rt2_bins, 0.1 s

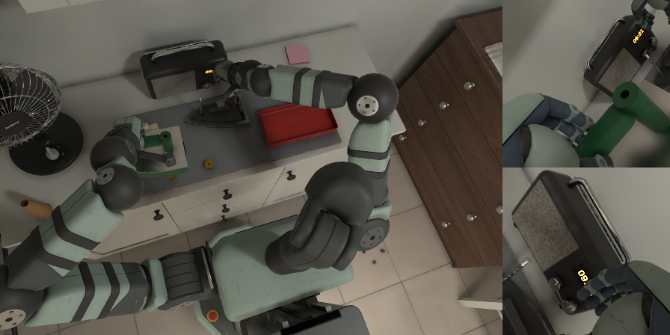R 549 -25 168, 0 -2 -100, 96 26 -1, 40, tips 13 13 104, 18 66 105, 3 66 105, -10 66 102. L 375 222 304, 0 -1 -100, -99 11 -1, 18, tips 14 -24 104, 20 -55 105, 3 -55 105, -11 -54 102. Base. Camera 42 139 1016, 28 -18 -94, -30 -95 10

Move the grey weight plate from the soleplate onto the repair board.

0 128 132 128 128 128 128 127 128 128 128 128 128 128 128 128 128 128 128 128 128 128 128 128 128 128 245 128 128 128 128 128 128 128 128 128 128 128 128 128 128 128
